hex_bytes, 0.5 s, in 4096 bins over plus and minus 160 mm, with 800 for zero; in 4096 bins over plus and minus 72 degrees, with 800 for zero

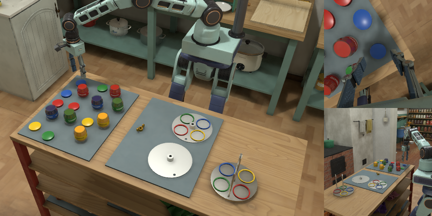R -398 1106 1458, 1 100 0, -72 1 69, 67. Base. Camera 1999, 2 68 73, 100 -3 0

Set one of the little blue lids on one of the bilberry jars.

7F37FA9BF80080080082F800800800
